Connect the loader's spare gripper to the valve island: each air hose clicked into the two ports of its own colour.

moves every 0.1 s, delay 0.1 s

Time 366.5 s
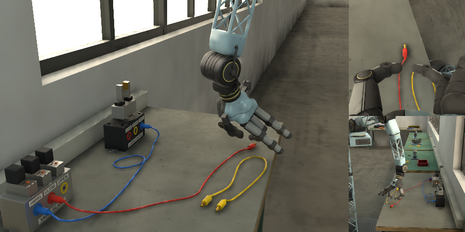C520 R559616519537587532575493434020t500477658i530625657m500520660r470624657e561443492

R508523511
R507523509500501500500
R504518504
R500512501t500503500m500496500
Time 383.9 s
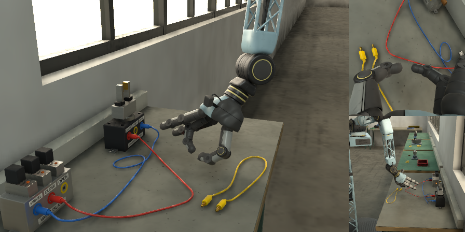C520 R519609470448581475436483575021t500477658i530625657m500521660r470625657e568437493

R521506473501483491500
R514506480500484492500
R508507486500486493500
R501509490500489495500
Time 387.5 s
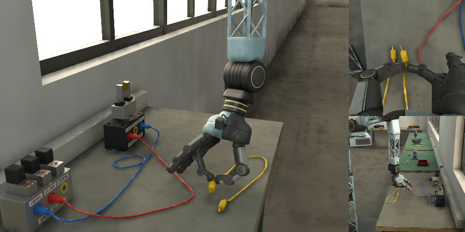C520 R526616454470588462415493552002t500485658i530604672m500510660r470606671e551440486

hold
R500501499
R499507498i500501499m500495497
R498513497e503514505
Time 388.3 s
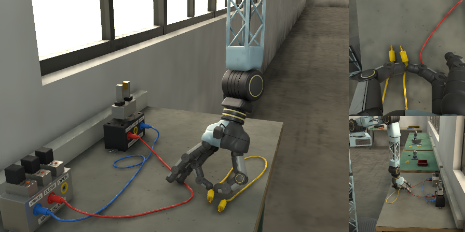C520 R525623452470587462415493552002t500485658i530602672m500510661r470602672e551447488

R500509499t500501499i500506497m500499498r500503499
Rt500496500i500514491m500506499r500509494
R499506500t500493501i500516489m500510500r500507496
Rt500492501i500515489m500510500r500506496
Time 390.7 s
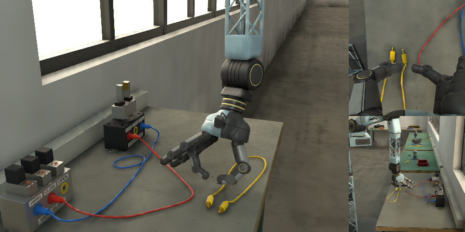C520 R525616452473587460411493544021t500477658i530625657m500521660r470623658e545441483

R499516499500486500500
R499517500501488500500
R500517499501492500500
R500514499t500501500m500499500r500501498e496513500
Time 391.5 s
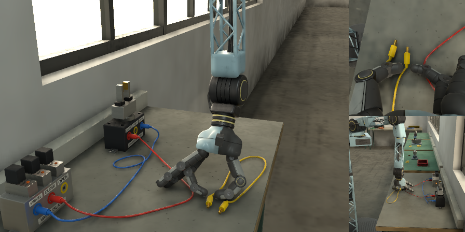C520 R525626452481588455404492525014t500480658i530625657m500517660r470621660e536450479

Rt500503500m500495500
Rm500495500
Rt500503500m500499500
Rt500504501
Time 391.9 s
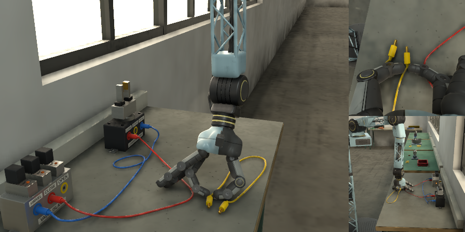C520 R525626452481588456404492525006t500483657i530625657m500512660r470621660e537450480

Rm500501499
Rt500504500
Rt500500499i500499501m500496498r500503497
Rt500501498i500495504m500493497r500501499
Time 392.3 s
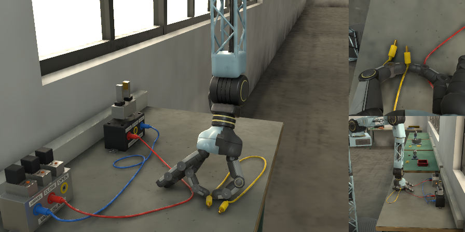C520 R525626452481588456404492525005t500486658i530625657m500514660r470621660e537450480

R500498500i500493506m500492497r500498502
R501493500t500502499i500492506m500492497r500496503
R501484501t500504498i500492506m500492496r500495504
R501478503i500492506r500495504e499478494
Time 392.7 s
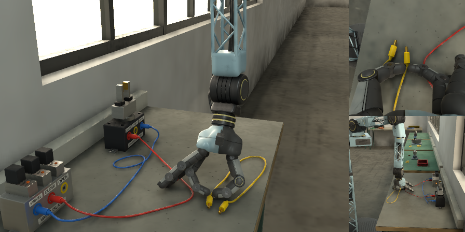C520 R525625452481588456404492525002t500485657i530618662m500510659r470618663e537449479

R501478504t500503499i500492505m500496499r500492506e499480494
R501483504t500503499i500492505m500496499r500493505e499485495
R500491503t500504499i500492505m500495498r500496502e499492497
Rt500505498i500492505m500494497r500498501e500497499
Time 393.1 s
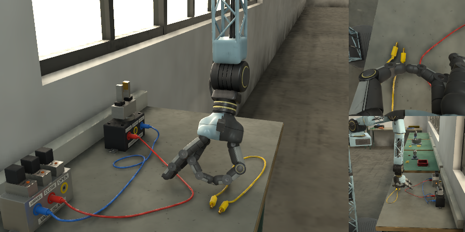C520 R525616453481588456404492526000t500487657i530607670m500507658r470610669e537440477

Rt500505498i500492505m500493497r500496502
Ri500493503r500493504
Rt500502499i500492504m500497499r500492505
Rt500501500i500497501m500500501r500494503
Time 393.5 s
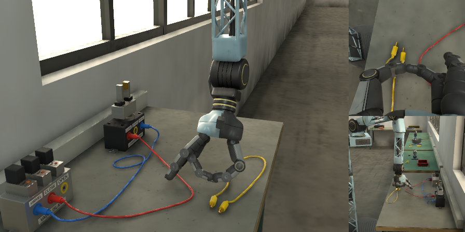C520 R525616454482588456404493526000t500488657i530597675m500507659r470604672e537440477

Rt500499500i500502499m500501500r500498501
Rt500496500i500513493m500505500r500509495
Rt500491501i500520488m500511501r500520487
Rt500490500i500521487m500512501r500520486
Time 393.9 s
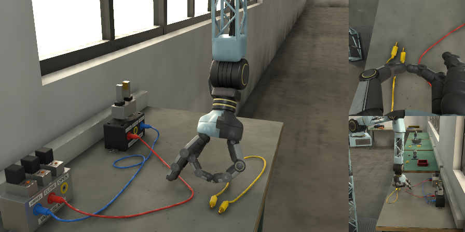C520 R525616454482588456404493525000t500487657i530600674m500509659r470603673e537440477

Ri500518487r500514489
Rt500496500r500508493
Rm500501500
hold
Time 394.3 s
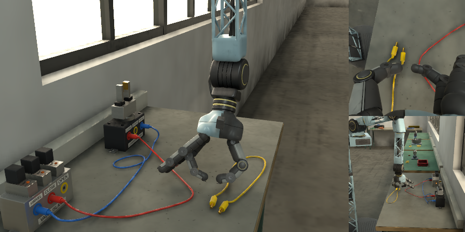C520 R525616454482588456404493525020t500477657i530624658m500521660r470623658e537440477

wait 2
R502506498500501500500
R504512496
R506518495500502500500
R505519496500502500500
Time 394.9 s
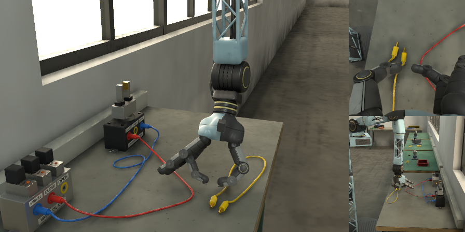C520 R526619453481588456404493526021t500477658i530624657m500521660r470623658e537442478

R503517497
R501512499t500503500m500498500e503512505
R500508500t500506500m500495500e505507505
R500504500m500495500e503504503
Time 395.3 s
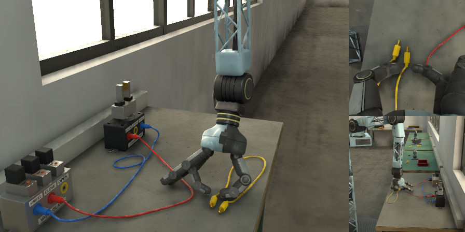C520 R527626451481588456404493528020t500477658i530624657m500520660r470623658e539449481

R500502501m500495500
Rt500503500m500495500
Rm500495500
Rt500503501m500498500
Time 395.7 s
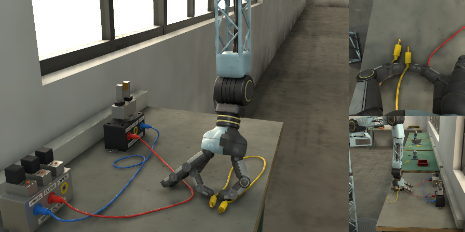C520 R527626451481588456404493528009t500482657i530624657m500514660r470624658e539450481

Rt500504500m500500499
hold
Rt500504500
Rt500504501
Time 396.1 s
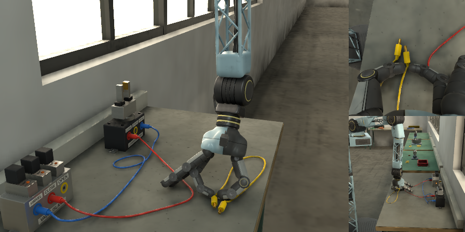C520 R527626452481588456404493528006t500485657i530624657m500514660r470624658e539450481

hold
R499501500t500499500m500497499r500501499
R499498500t500501498i500498502m500494497r500499501
R500493500i500496504r500496503
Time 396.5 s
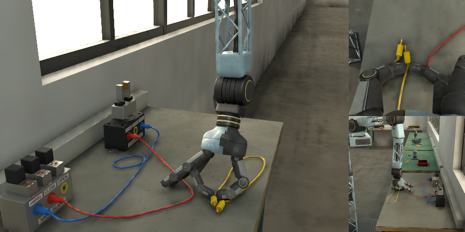C520 R527626452481588456404493528004t500487658i530624657m500514660r470623658e539450481

R501484502t500502499i500494505m500495498r500495504
R501477503i500493506r500494505
R501478504i500493506r500492506
R500483504i500493505r500492506
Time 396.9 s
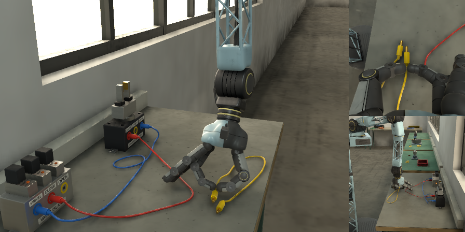C520 R528621452481588456404493528000t500487657i530619662m500510659r470618662e539444480

R501491502i500496503
Ri500497502r500496503
Ri500496502r500497502
Ri500497502
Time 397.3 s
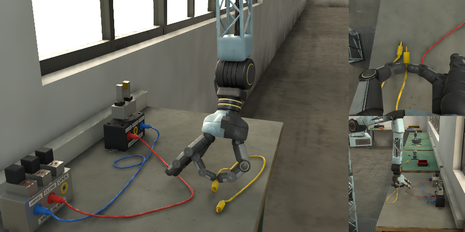C520 R528616453481588456404493528000t500487657i530612667m500510659r470611668e539440478

R500499500500501500500i500497502
R500496501500503500500i500496502r500499500e507497504
R500494502500506500500i500497502e513494507
R499492506499511500500i500498501r500498501
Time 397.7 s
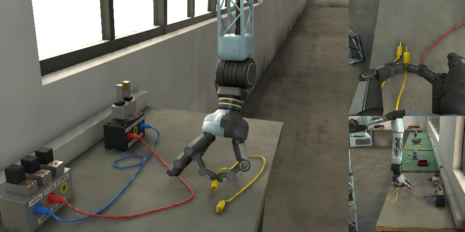C520 R528615454480588457405493531000t500487657i530606671m500510659r470607670e540439479

R497492510498514501500i500497501r500496502
R494491518496516502500i500498501
R491491524495517502500i500497501r500496502
R489491531495518503500e519499511
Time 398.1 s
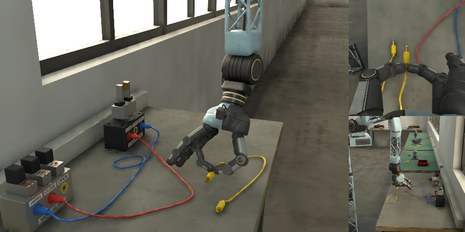C520 R526612459470586459413493550000t500487657i530604672m500510659r470604672e547437483

R487492534495518504500t500503499i500498501m500496498r500498501e522501513
R487493536495518504500i500497502r500496502e522503513
R487494535495517504500t500504498i500495503m500494497r500495503e521504512
R487495534496517504500t500504498i500495503m500493497r500495503
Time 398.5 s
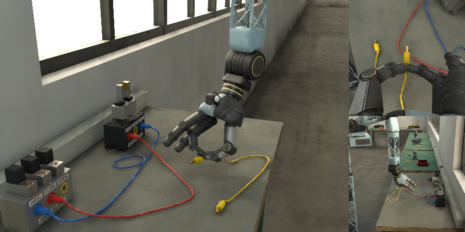C520 R520609473456581462429495570000t500487657i530601674m500510659r470600673e554437487

R487496533497518504500t500505498i500496502m500492496r500496502
R488497532498519504500i500497501r500497501
R488499531499519503500t500506497m500492495
R488500531499519502500m500491495r500499500e520506510
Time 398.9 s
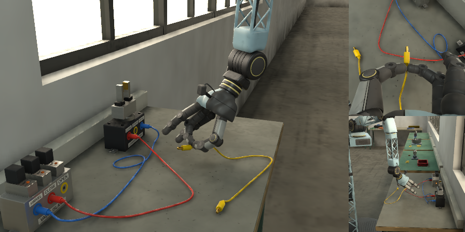C520 R514607489442577473453495588000t500488657i530595676m500510659r470595676e563439492

R488500531500519502500e517503508
R488501530500519501500e513504506
R488502530500519499500e506503503
R486503531500519498500e501502501
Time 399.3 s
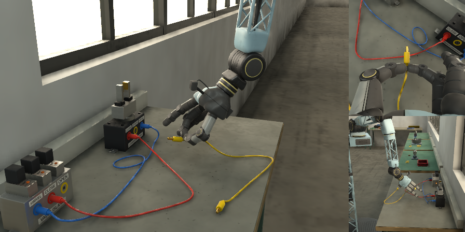C520 R509608500437577487475496597000t500488657i530595676m500510660r470595676e568441494

R485504532501518496500e494501498
R485505532501517494500
R484506532501517492500
R484506530500517491500
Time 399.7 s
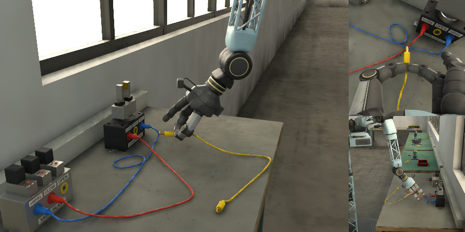C520 R504610515441581503500497600000t500488657i530595676m500510660r470595676e566442494

R484507528499516491500
R484508526499517491500
R483508522499517492500
R481507516499516494500
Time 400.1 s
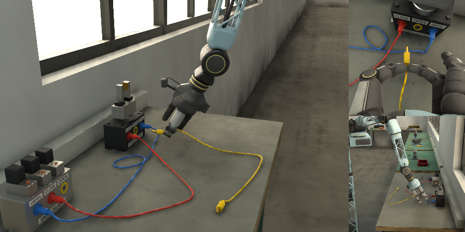C520 R497614528455588515526497596000t500488657i530595676m500510660r470595676e557444490

R482506511500513496500
R484506508500509498500
R485505506500505499500
R492503504t500505497m500492496
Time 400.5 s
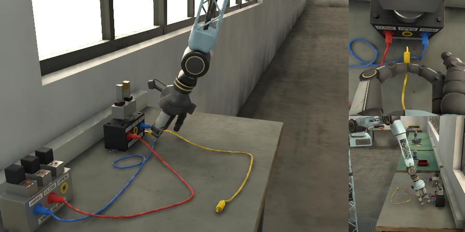C520 R490617532461590520540497592000t500488657i530595676m500510660r470595676e550448487

Rt500503499m500495498
R500499499501500501500t500502499i500503499m500496498r500503499
Ri500505498r500505498
R500500499i500505497r500505498
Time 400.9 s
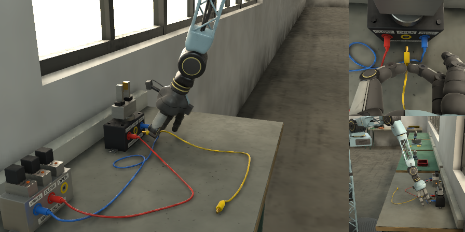C520 R489617532460589521540497591000t500488658i530597676m500510660r470596675e549448487

Ri500504498r500504498
R499500500r500503498
R493499502i500502499
R488498504500501500500r500502499
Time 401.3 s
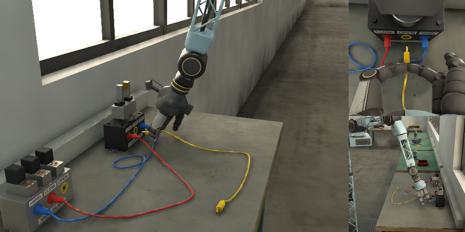C520 R488617532460589521540497591000t500488658i530602673m500510660r470601673e548448486

R487499504
R489499504
R492499502i500501500
R495499502
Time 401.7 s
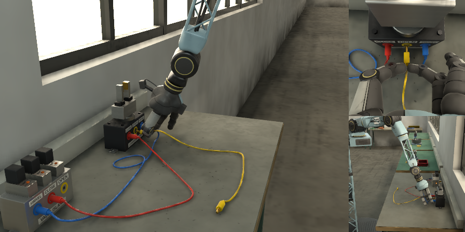C520 R484616534461590521541497591000t500488658i530602673m500510660r470603672e548450487

R497499501
hold
hold
hold
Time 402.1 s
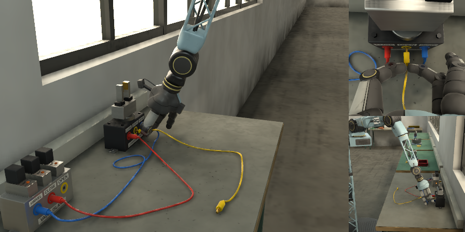C520 R483616535461589521541497591000t500488658i530603673m500510660r470603672e548450487

R496500500
R493499501500501499500
R491499503t500503499
R488499504t500503498i500498501m500495497r500497501
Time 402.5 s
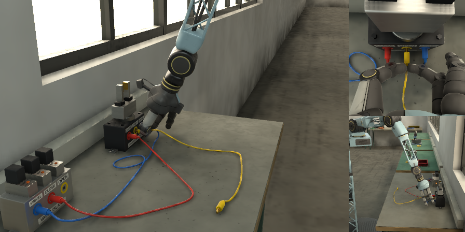C520 R482616535462590521542496591000t500488657i530603673m500510660r470603672e548450487

R490500504t500504498i500497501m500493497r500495502
Ri500496502r500495503
Rt500505498i500496502m500491496r500496502
Rt500506498i500495502
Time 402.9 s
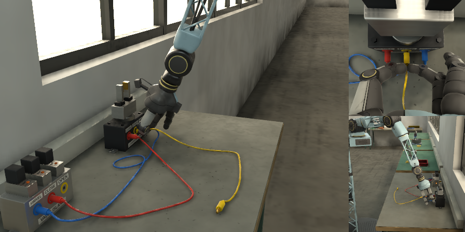C520 R481616535462590521542496591000t500488657i530599674m500511659r470598675e548451487

Ri500497501r500498501
R497500501t500502499i500506497m500494497r500507497
R500500500t500497500i500517491m500501499r500520489
R502501500t500493501i500526483m500506501r500518489
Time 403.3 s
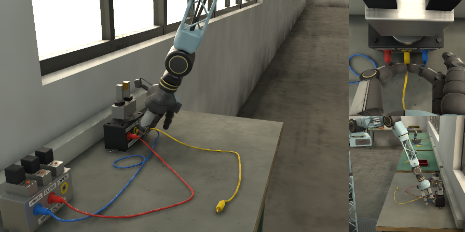C520 R481616535462590521542496591000t500488657i530600674m500511659r470600674e548451487

R502502500500500501500t500493501i500521485m500507501r500516489
R502504500t500493501r500512490
R501506500501500501500t500497500r500509492
R500505500t500499500
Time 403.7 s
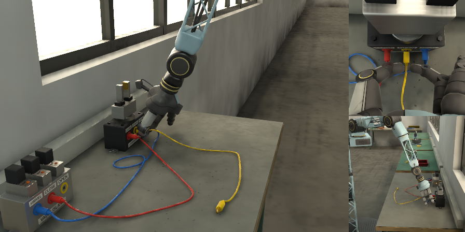C520 R481618535460589522542496591014t500481658i530624657m500517660r470622659e547452487

hold
R500501500500500500500
Rt500502501m500498500
Rt500505501m500495500
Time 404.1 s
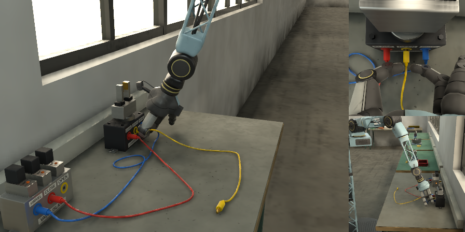C520 R482618535460589522541496591013t500481658i530624657m500517660r470624657e547452487

Rm500495500
Rt500504500m500495500
R500500501t500504500m500495500
Rt500504500m500495500
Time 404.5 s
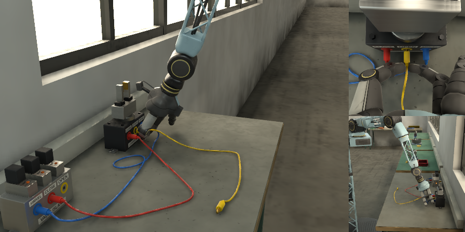C520 R481618535460589522541496591003t500486658i530624657m500512661r470624657e547453487

Rt500504499m500499499
Rt500502498m500495497r500499501
R499500500t500503497i500498502m500493496r500497503
R496500502i500496503r500496504
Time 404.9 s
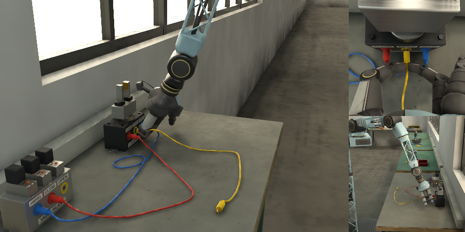C520 R482618535460589522541496591002t500487658i530624657m500512661r470624657e547453487

R492500503i500495504m500493497r500494505
R488499504t500504498i500496504m500492497r500492506
R484499505500500501500i500493506m500492496r500492506
R481498506t500505498i500494504m500491496r500493505
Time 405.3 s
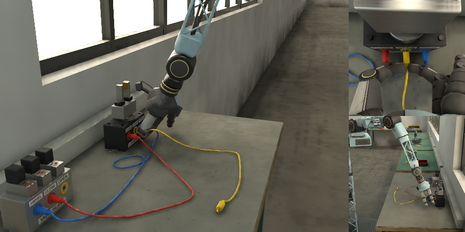C520 R481619536461589522542496591001t500487657i530620661m500511660r470616663e548454487

R478497508i500497502r500493505
R477497507t500506498m500490496r500494504
Ri500503498m500489495r500495503
R483498505t500507498i500503498r500496503
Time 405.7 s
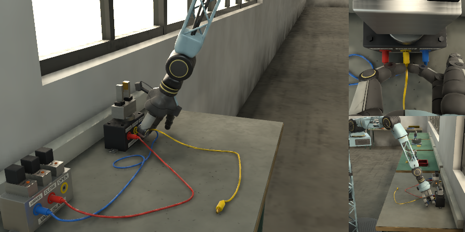C520 R480618536460589521541497591000t500487657i530611668m500510659r470608669e550455489

R490499502i500502499m500488495r500496502
R494499501t500507497m500487494r500495502
R497499500t500508496i500499501r500496502
R499500500i500498501m500485493r500496502
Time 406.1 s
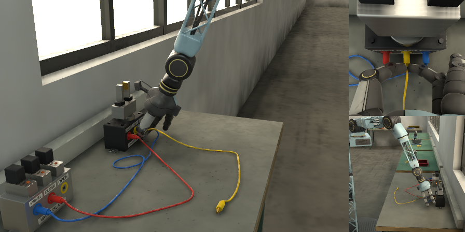C520 R480618536460589521541497591000t500487657i530613667m500511660r470602672e549454488

R500500499
Rt500509495i500498501m500484491r500496502
Ri500501499r500496502
R500500500e493499496
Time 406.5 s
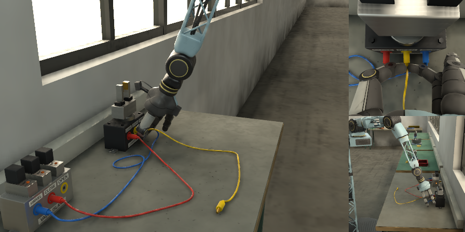C520 R480618536460589521542497591000t500487657i530605672m500510660r470598674e549454488

R500500500i500504498r500497502e493499496
Rt500508496m500486493r500497501e495499497
R499500499t500505497i500503498m500491495r500497501
hold
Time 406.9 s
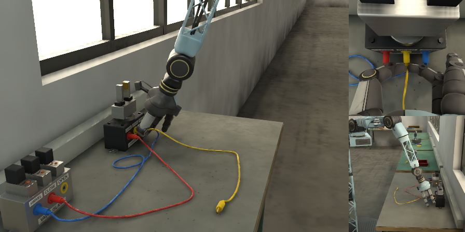C520 R480618536460589522542497591000t500487658i530607671m500510660r470595676e548453487

Rt500505497i500499500m500491495r500501500
R499500500t500502498i500504497m500495497r500508496
R498500500t500495500i500510492m500504499r500520489
R499500500t500491500i500513490m500509500r500522487
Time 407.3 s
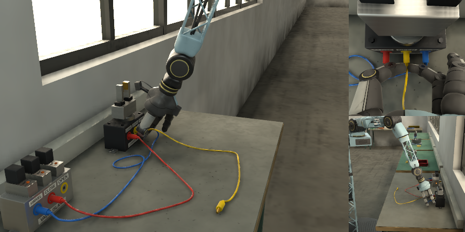C520 R480618536460589522542497591001t500486658i530609669m500511660r470599674e547453487

R500498499t500490500i500513489m500510500r500520486
R501492498500499500500t500490502i500510492m500508501r500513490
R503485496500497500500t500490502
R508480496501493500500t500495501m500501500
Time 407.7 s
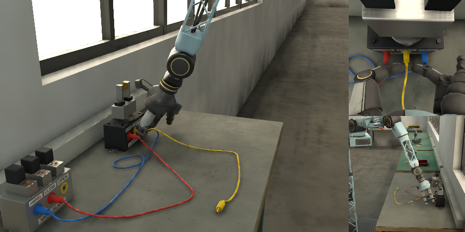C520 R480616536459589521541497591020t500478657i530624657m500521660r470623658e549452488

R515479496502489502500t500499500
R524482494503486504500t500502500
R533488491503485505500
R538493488503485507500
